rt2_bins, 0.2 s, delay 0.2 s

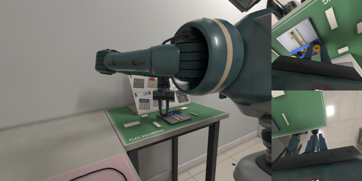R 308 -172 957, -1 0 -100, 17 -98 0, 15. L 374 147 890, 0 1 -100, 53 85 0, 25. Base. Camera -231 440 1161, 95 -22 -21, -24 -97 -6

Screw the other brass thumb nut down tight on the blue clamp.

0 128 128 128 128 128 128 219 129 128 128 128 128 119 207 128 128 128
